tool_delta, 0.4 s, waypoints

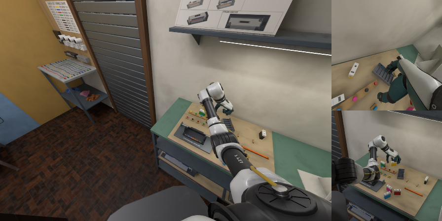R 385 543 544, 0 100 0, 100 0 -3, 65, tips 15 7 124, 23 87 126, 6 87 125, -10 40 66, -21 39 60. Base. Camera 665, 0 69 72, 100 0 0

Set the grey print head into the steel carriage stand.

R472573544500500512501t500500500i500500500m500500500r500501500l500500500 B500500500
